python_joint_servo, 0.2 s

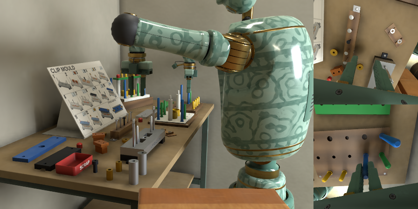R joints 83 70 -74 95 120 -110 39, 485 -436 914, 0 0 -100, 34 -94 0, 11. L joints 116 39 -101 111 132 -102 21, 461 157 991, 1 0 -100, -99 -17 -1, 34. Torso joints 277. Base. Camera -177 1209 1198, 45 -87 -20, -88 -47 1
right.servo_j([1.442, 1.229, -1.289, 1.661, 2.090, -1.918, 0.686])
right.gripper.move(0.011)
left.servo_j([2.019, 0.686, -1.766, 1.937, 2.307, -1.777, 0.372])
left.gripper.move(0.034)
torso.move(0.277)
base.move(0.000, 0.000, 0.000)

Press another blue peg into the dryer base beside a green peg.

right.servo_j([1.471, 1.228, -1.287, 1.670, 2.122, -1.959, 0.717])
right.gripper.move(0.000)
